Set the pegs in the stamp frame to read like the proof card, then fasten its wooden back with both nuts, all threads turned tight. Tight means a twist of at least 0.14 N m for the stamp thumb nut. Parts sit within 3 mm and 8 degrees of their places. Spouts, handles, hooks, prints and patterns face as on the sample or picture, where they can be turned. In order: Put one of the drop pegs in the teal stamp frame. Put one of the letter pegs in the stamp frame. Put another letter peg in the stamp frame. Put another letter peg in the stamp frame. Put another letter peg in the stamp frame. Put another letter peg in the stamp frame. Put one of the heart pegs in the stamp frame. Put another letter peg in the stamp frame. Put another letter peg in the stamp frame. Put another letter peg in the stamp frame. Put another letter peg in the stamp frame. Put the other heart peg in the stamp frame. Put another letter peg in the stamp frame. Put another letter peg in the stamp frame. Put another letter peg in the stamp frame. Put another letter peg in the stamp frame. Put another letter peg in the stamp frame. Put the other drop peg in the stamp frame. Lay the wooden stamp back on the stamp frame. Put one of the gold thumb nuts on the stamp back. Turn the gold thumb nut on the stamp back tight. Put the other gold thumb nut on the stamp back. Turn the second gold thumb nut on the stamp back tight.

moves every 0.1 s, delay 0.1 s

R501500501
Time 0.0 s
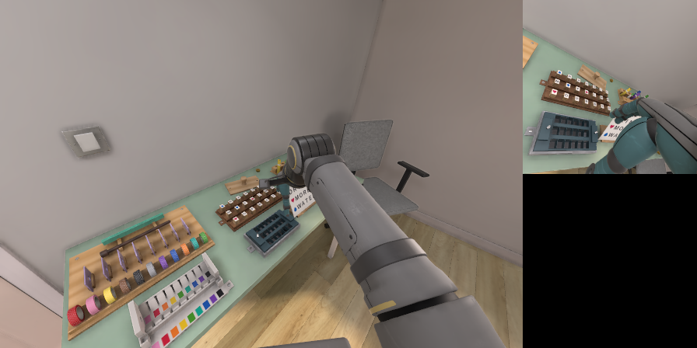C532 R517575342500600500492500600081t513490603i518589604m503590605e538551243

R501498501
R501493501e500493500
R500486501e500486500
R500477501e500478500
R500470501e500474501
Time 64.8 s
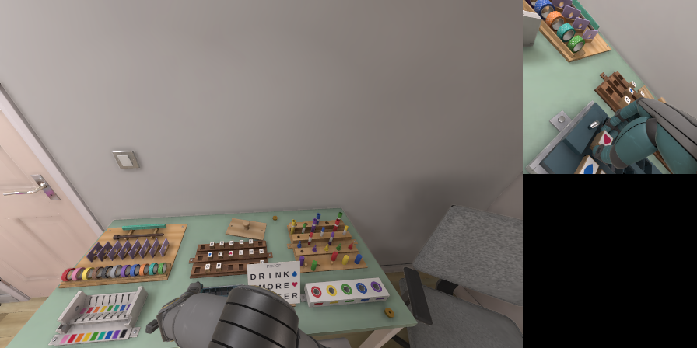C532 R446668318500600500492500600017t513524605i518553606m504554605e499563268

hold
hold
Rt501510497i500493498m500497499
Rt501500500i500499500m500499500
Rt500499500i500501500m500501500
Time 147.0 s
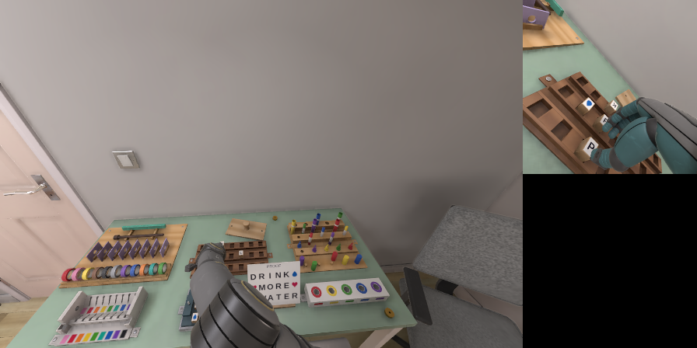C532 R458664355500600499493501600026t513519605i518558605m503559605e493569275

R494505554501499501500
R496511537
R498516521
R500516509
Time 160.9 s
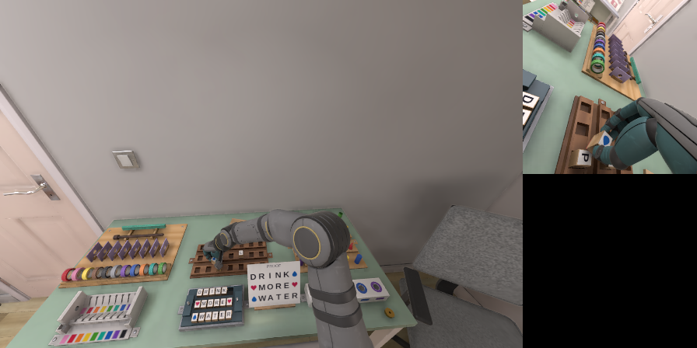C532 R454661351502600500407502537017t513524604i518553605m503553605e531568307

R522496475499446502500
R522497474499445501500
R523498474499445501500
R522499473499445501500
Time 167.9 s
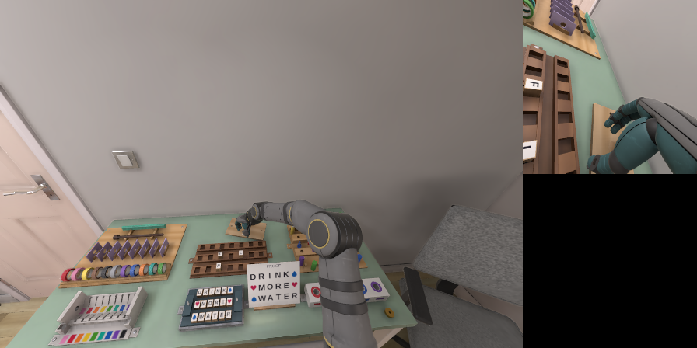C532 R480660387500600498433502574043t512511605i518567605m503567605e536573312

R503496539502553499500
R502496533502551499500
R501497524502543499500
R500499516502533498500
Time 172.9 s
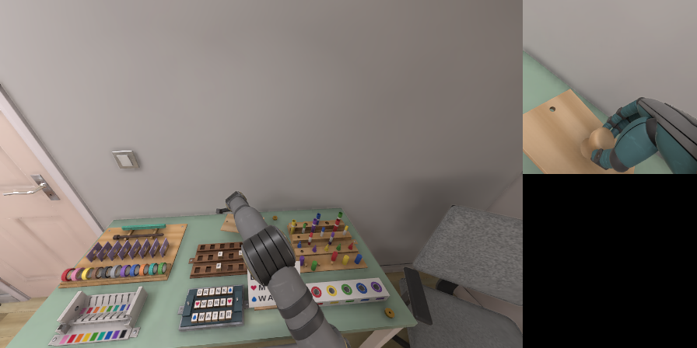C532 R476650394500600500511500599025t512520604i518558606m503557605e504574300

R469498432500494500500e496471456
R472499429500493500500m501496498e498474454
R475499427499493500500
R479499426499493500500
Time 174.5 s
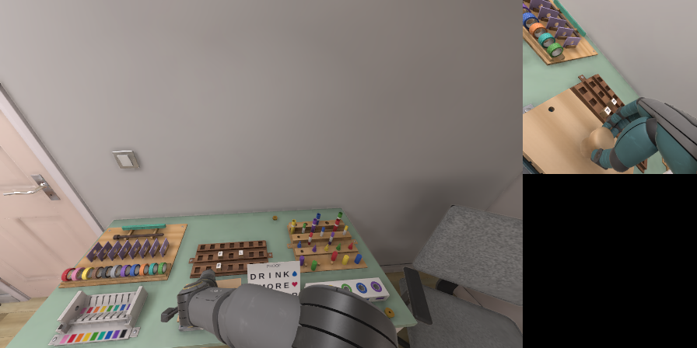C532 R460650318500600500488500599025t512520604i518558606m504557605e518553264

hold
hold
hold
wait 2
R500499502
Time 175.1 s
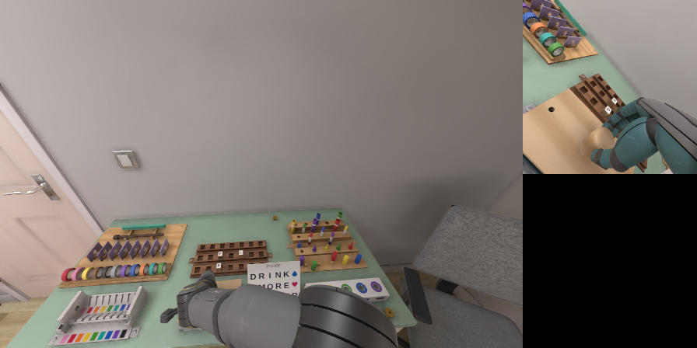C532 R460650318500600500488500599025t512520604i518558606m504557605e519553263

Rt503514497i499490497
hold
hold
hold
R503501500500500503500
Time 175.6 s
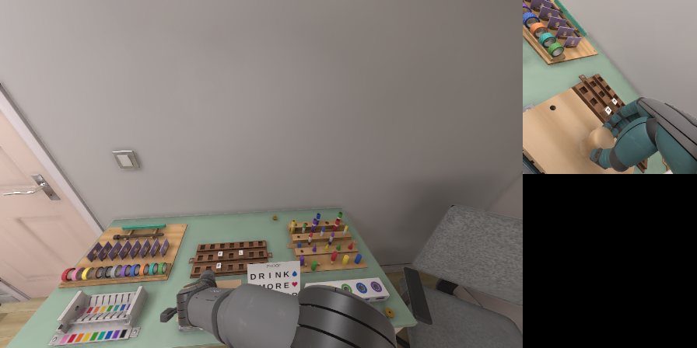C532 R459650318500600500488500599025t514519605i518558605m504557605e518553263

R504503500500500504500
R504504500500500504500
R503504500
R502504500
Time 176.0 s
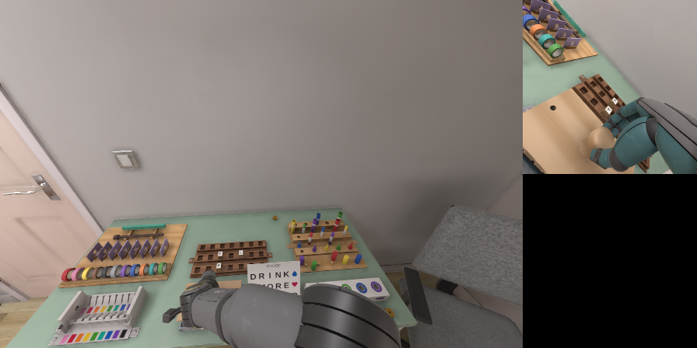C532 R460651318497600500488500599025t514519605i518558605m504557605e519553264

R501504501
R501504501
R501505501
R501505501
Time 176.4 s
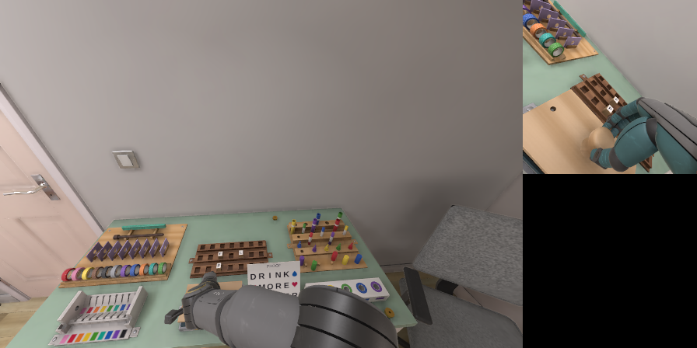C532 R460653318497600500488500599025t514519605i518558605m504557605e518553263

R501505501
R502505501
R503505501t500514497m500497500
R502506501
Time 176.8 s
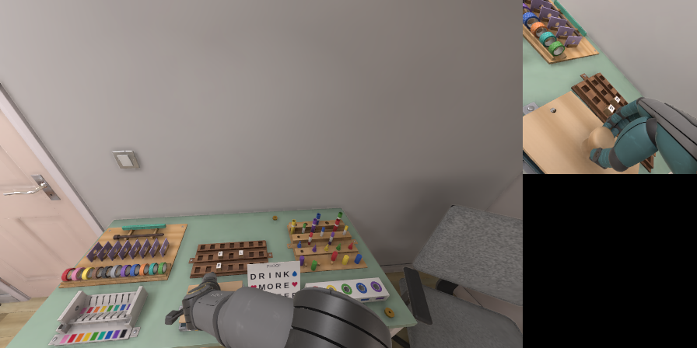C532 R460654318496600500488500599025t514519605i518558605m504557604e517554263

R501506502
R500506501
R500506500
R501506499
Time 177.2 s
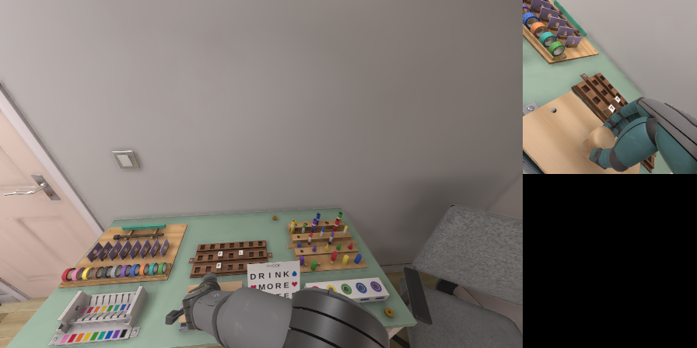C532 R460654319496600500488500599025t514519605i518558605m504556605e516554263

R502506499
R502507500
R502508501
R502509502
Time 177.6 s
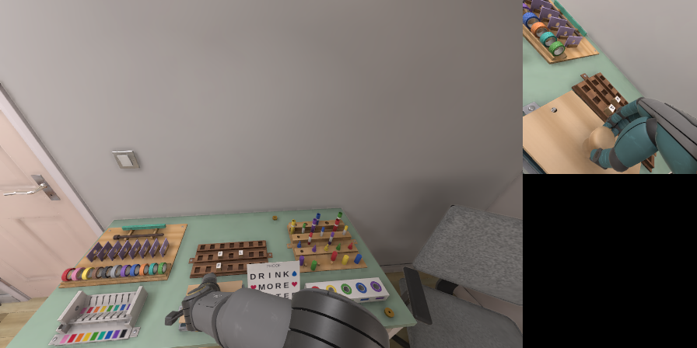C532 R460654318496600500488499599025t514519605i518558605m504556605e516554263

hold
R502509501
hold
hold
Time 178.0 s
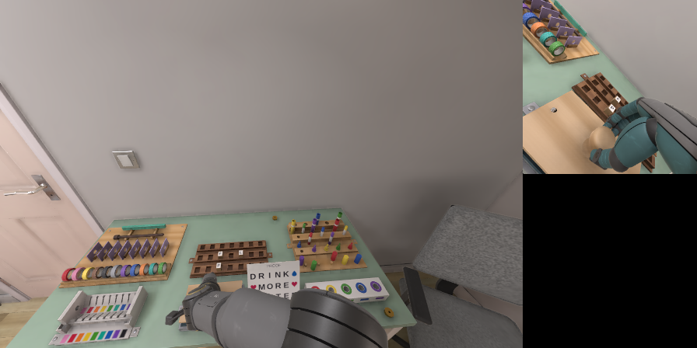C532 R460655319496600500488499599025t514519605i518558605m504556604e516554263

hold
R502505501
R502500501
R502496501
R502492501
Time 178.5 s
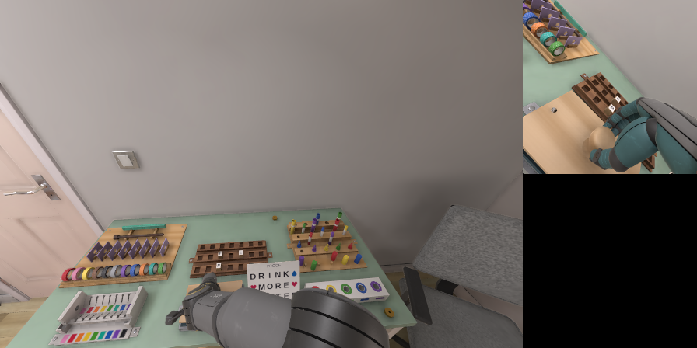C532 R460654318496600500488500599025t514519605i518558605m504556604e516554263

R502490501
R501488501
hold
hold
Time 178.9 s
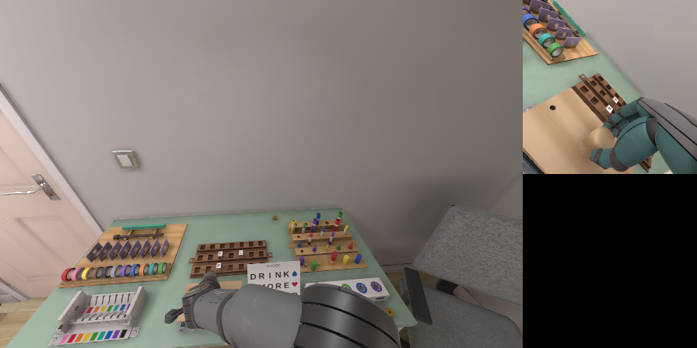C532 R460651318497600500488500599025t513519605i518558605m504557605e520553264

Rm500496498
hold
hold
R501501501
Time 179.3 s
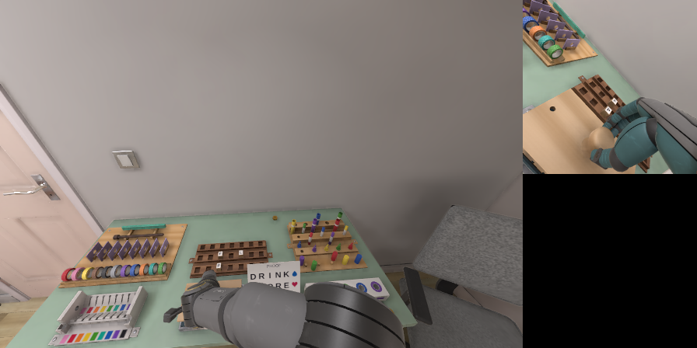C532 R460651318497600500488500599025t513519605i518558605m504557605e520553264

R501502501499500499500
R501503501
R501503501
R501504501
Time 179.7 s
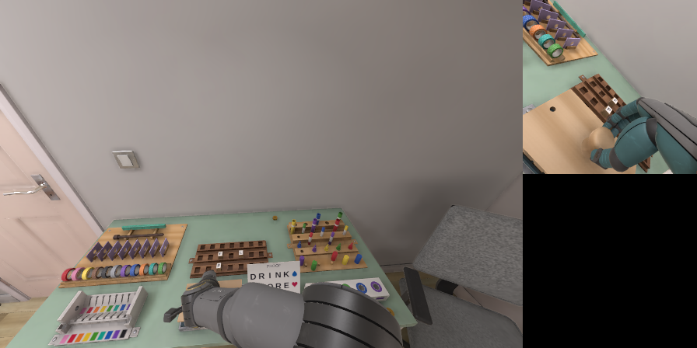C532 R460651318497600499488501599025t513519605i518558605m504557605e519553264

R501504501
R501505501
R501505500
R501505500
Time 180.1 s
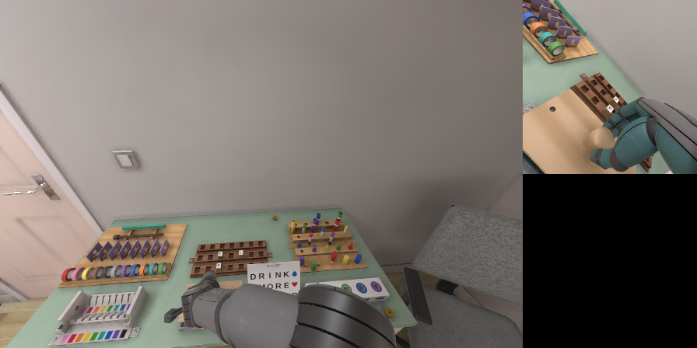C532 R460653318498600499488501599025t513519605i518558605m504557605e518553264

R501505500
R502505501
R503504501
R502503502
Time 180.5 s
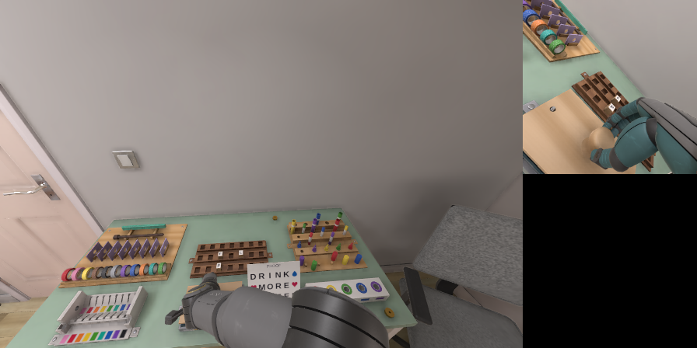C532 R460655318498600499488501599025t513519605i518558605m504557605e516554263

R500502502
R498501501t502514497
R498501500
R500501499
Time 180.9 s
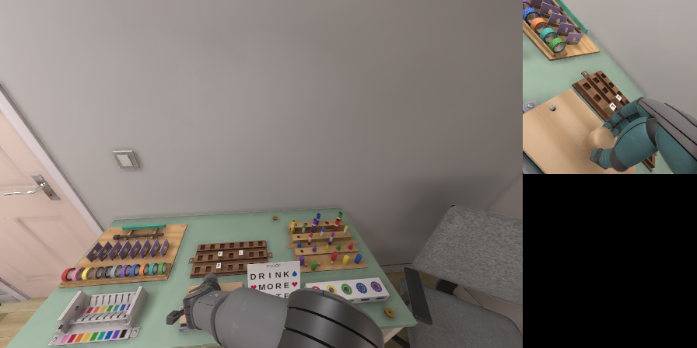C532 R460656318498600499488501599025t513519605i518558605m504557605e515554263

R502501498
R502501499
R502501501
R501502502
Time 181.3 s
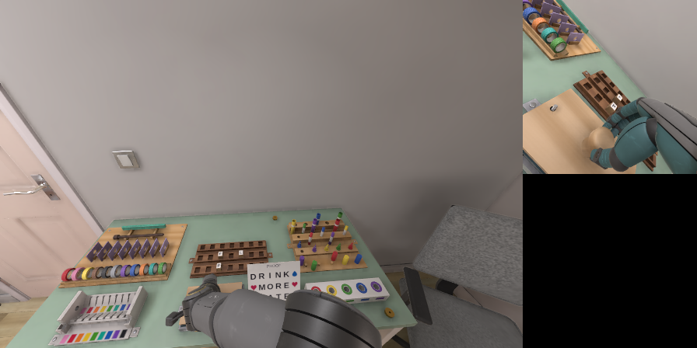C532 R460656318498600499488501599025t513519605i518558605m504557605e515554263

hold
R501501501
hold
hold
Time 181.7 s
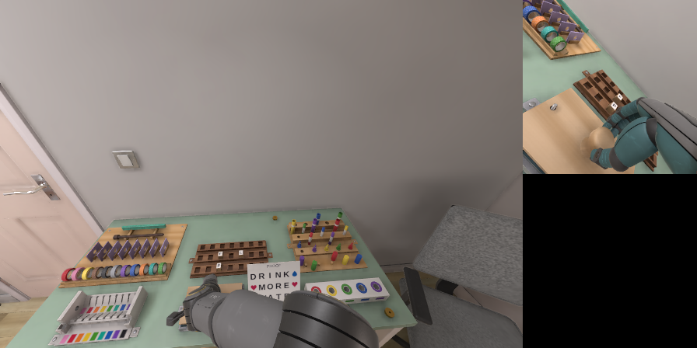C532 R460657318498600499488501599025t513519605i518558605m504557605e514555263

Rt502511498i499493499m500497499
Rt501504500i500498500m500499500
Rt500499500i500501500m500501500
Rt500499500m500501500
Rt500498500i500502500m500502500
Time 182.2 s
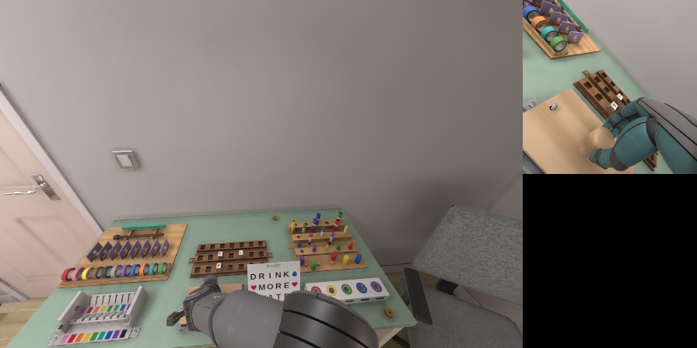C532 R460657318498600499488501599028t513518605i518560606m504558605e514555263

Rt500498500i500502500m500502500
Rt500495500i500505500m500506500
Rm500506500
Rm500505500
hold
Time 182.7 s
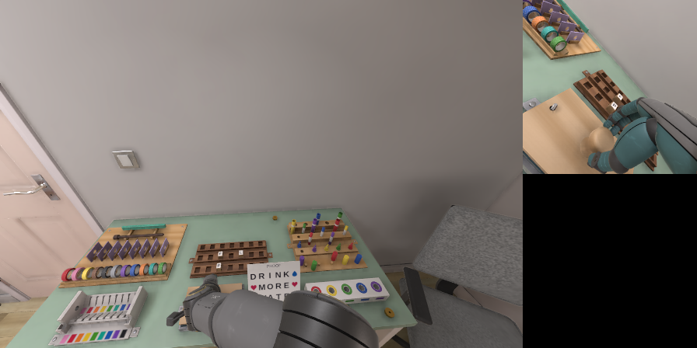C532 R460657318498600499488501599039t513513605i518565606m504565605e514555263

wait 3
R500494501500500499500
R500488501501500498500
R501482502
R504480505
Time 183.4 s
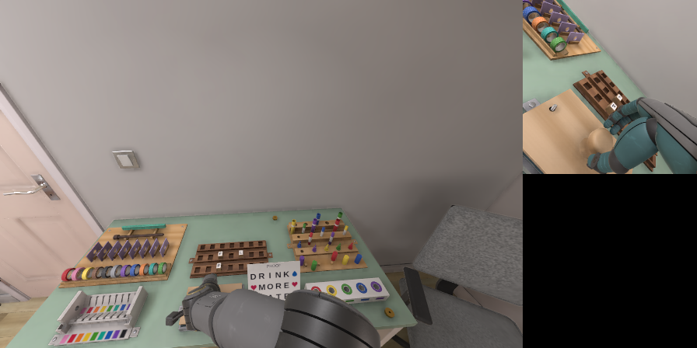C532 R460655318499600500488500599040t513513605i518565606m504565605e516554263

R510484515
R516490527
R525496543500501499500
R531498554
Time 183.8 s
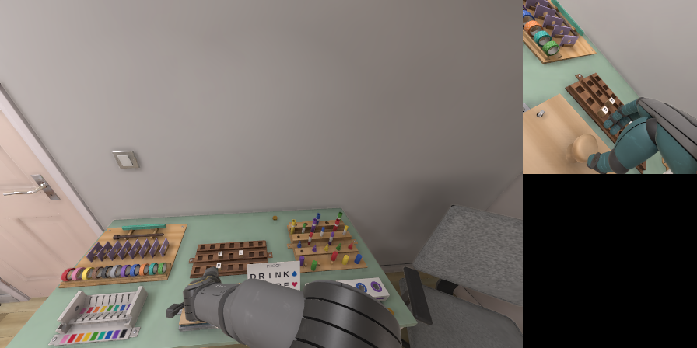C532 R463650323499600500488500599040t513513605i518565606m504565605e520553266

R536499562500502500500
R538499565500502500500
R539500567500503500500
R539500567
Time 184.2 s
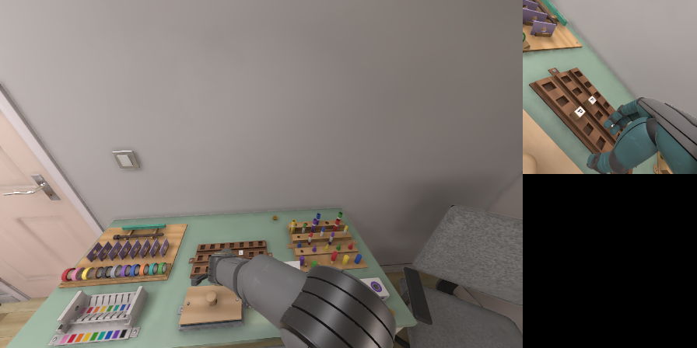C532 R472650339500600499489501599040t513513605i518565606m504565605e519553269

R539500567501503500500
R539500567501503500500
R539500567501503500500
R539500567500503500500
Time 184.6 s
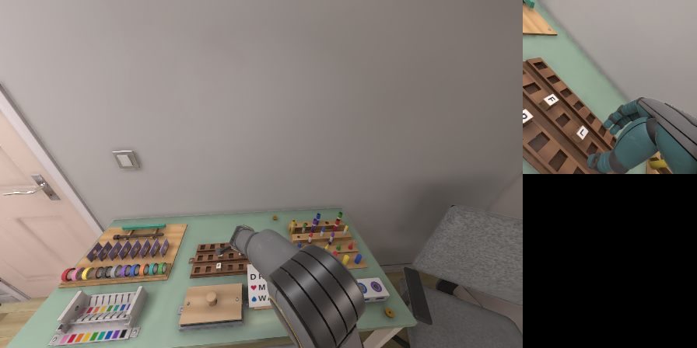C532 R484650360500600500492500600040t513513605i518565606m504565605e516556278

R540500567500503500500
R540499567500504501500
R540500567
R540500566501503501500
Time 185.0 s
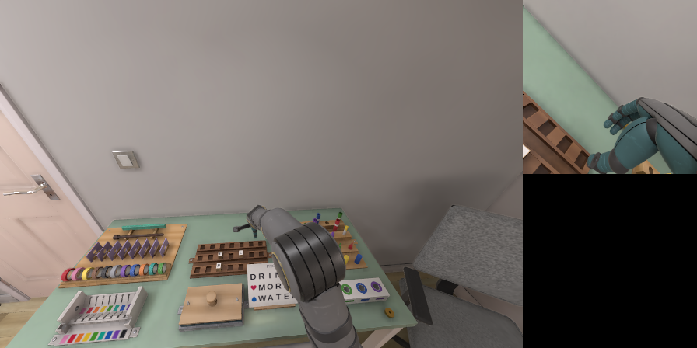C532 R495650381501600499496501600040t513513605i518565606m504565605e518561292

R540501566501503500500
R540502566
R538508564501502500500
R536516560
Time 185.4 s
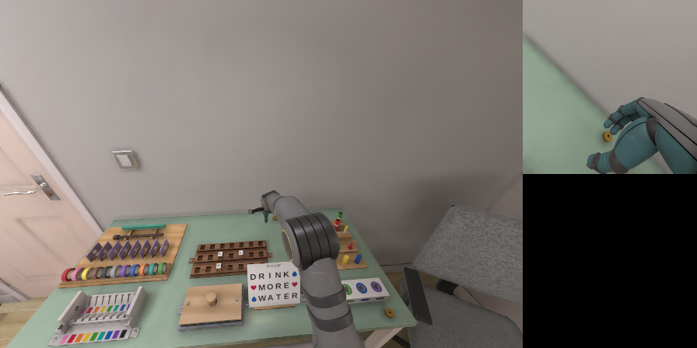C532 R507650402500600499499501600040t513513605i518565606m504565605e524569307

R530527549
R522535536501501500500
R513539521
R506538510
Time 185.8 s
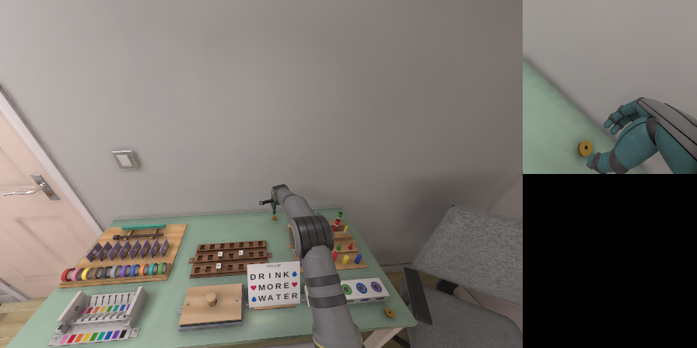C532 R518659420500600499500501600040t513513605i518565606m504565605e530587321

R502530504
R501521501
R500512500
hold
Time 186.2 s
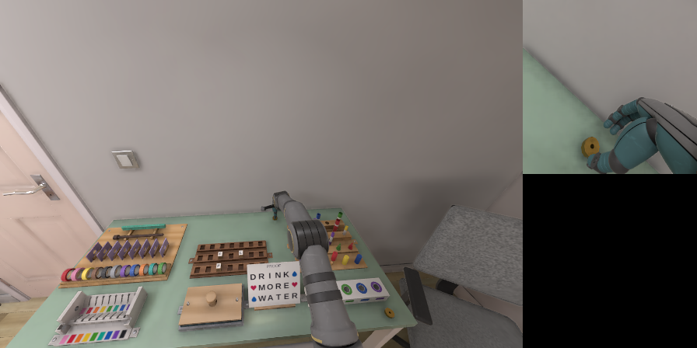C532 R518668421500600500501500600040t513513605i518565606m504565605e529592323

hold
hold
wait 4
R500499499
hold
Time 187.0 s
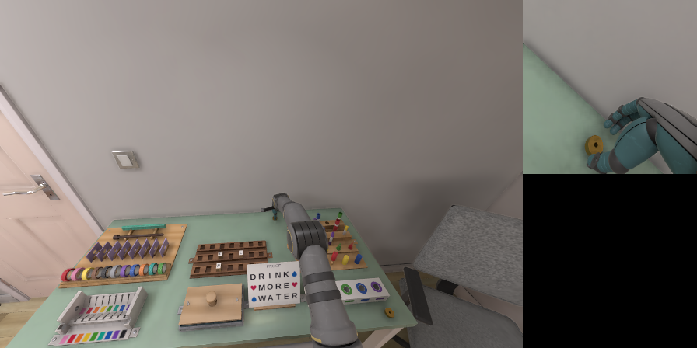C532 R518669421500600500501500600040t513513605i518565606m504565605e529592323

hold
hold
R501502501
R502505502
R502511502
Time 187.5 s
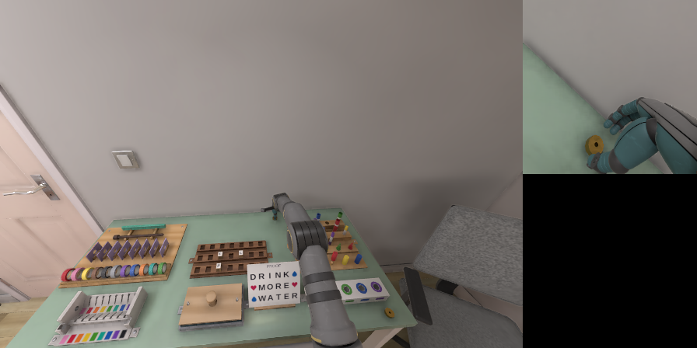C532 R518669421500600500501500600040t513513605i518565606m504565605e529592323

R501515501
R501516500
R501513500
hold
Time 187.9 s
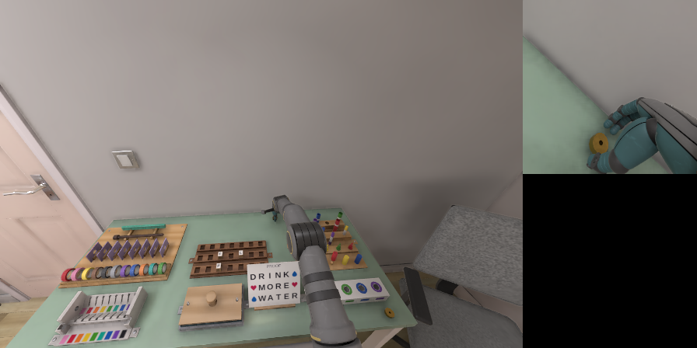C532 R519673422500600500501500600040t513513605i518565606m504565605e529594324

R500504500
R500501500
hold
hold
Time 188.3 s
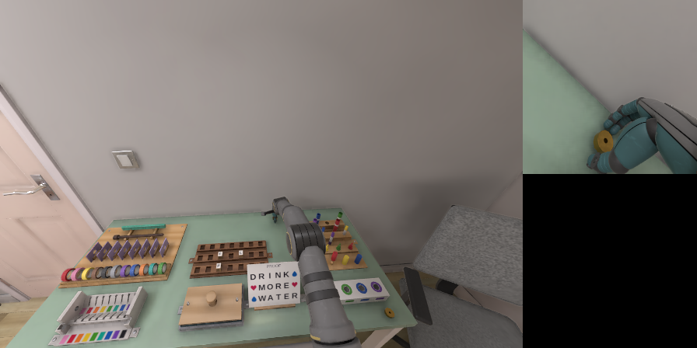C532 R519675422500600500501500600040t513513605i518565606m504565605e529596324

Rt500505500i499497500m500497500
Rt500507500i499495500m500495500
Rt500507500i500495500m500495500
Rt500506500i500494500m500495500
Rt500506500i500494500m500495500
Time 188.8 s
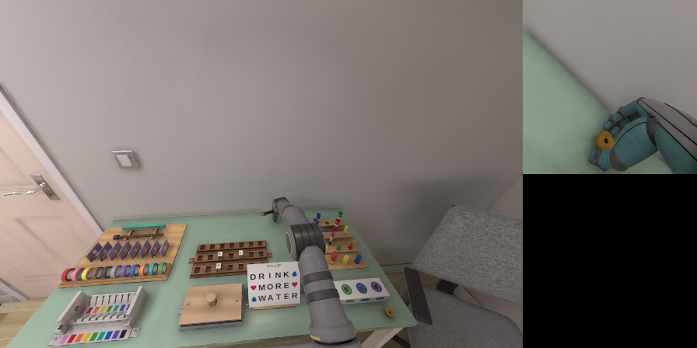C532 R519675422500600500501500600029t513519605i518560606m504561605e529596324

Rt500506500i500494500m500495500
Rt500503500i500494500m500495500
Rt500500499i500499499m500497500
Rt500509497i500495498m500499499
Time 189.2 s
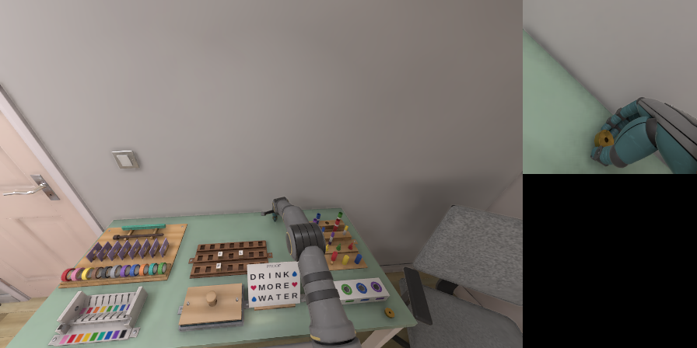C532 R519675422500600500501500600022t513522605i518556606m504556606e529596324

Rt501516495i500492497m500498498
R501498500t501520494i499489497m500496498
R501494500m500495498
R501486500t502517495i499488497
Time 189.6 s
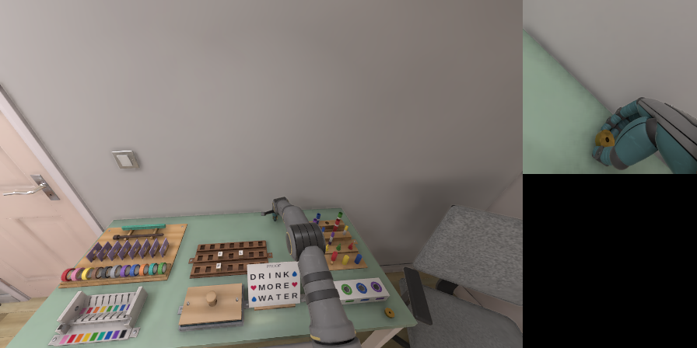C532 R519675422500600500501500600020t513524604i518555605m503556605e529596324

R500475500
R499464499500499500500
R496456493499491500500
R490453485499482500500
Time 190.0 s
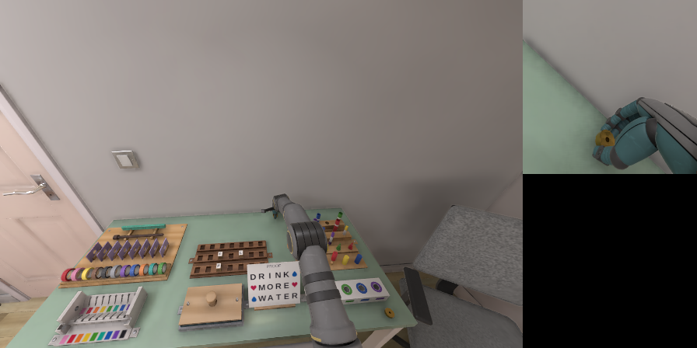C532 R518669422500600500501500600019t512524604i518555606m503556605e529592323

R481460472499469500500
R471468460500458501500
R463480450500450501500
R458488445500447501500
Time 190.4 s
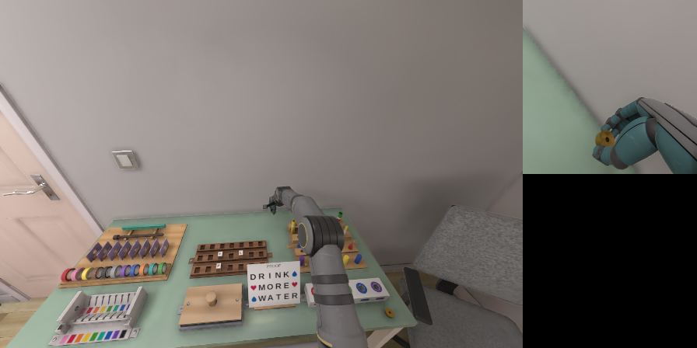C532 R514657415500600499475501597019t512524604i518555606m503556605e537582318

R456494442501446500500
R455497441500445501500
R456498441500445501500
R456499441499445501500
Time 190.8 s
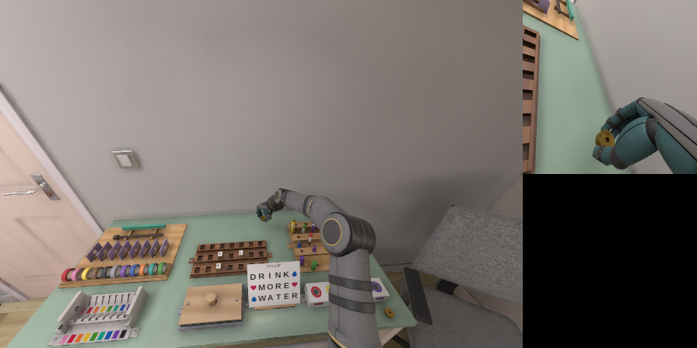C532 R499654395501600500421501562019t512524604i518555606m503556605e550578314

R456499441500446501500
R456499441500446501500
R456499440499446501500
R456499440499446501500
